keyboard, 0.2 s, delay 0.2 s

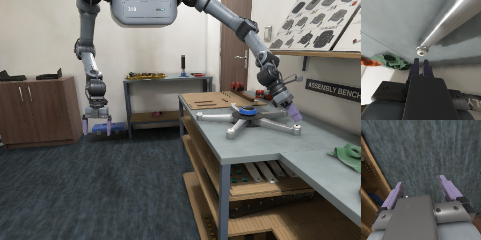R -403 373 1021, -10 99 -7, -99 -10 -11, 94. L 468 288 896, 53 79 -33, 53 0 85, 13. Base. Camera 363, -1 30 95, 100 3 0

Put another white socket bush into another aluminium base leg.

-
